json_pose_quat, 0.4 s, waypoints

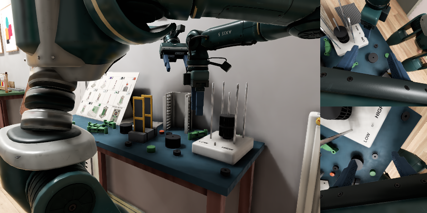R 337 -136 161, 0 -1 -100, -69 -73 1, 78. L 405 7 291, -37 -60 -71, -85 52 0, 67. Base. Camera -184 -521 285, 67 72 -18, 73 -68 0
{"right": {"position": [0.337, -0.136, 0.161], "rotation": [0.003, 0.929, -0.371, 0.000], "gripper": 0.078}, "left": {"position": [0.405, 0.007, 0.291], "rotation": [0.333, 0.452, -0.807, 0.184], "gripper": 0.067}, "base": [0.000, 0.000, 0.000]}

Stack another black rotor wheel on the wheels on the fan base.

{"right": {"position": [0.349, -0.027, 0.089], "rotation": [-0.001, 0.929, -0.371, 0.001]}, "left": {"position": [0.357, 0.147, 0.264], "rotation": [0.202, 0.406, -0.886, 0.094]}}
